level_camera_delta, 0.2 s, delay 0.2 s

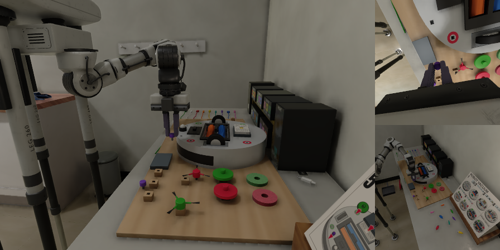R -54 212 627, 0 100 -1, 98 0 -17, 16. Base. Camera 339, -1 29 96, 100 2 0

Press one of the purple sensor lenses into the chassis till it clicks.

R524506586500500500484 B500500500
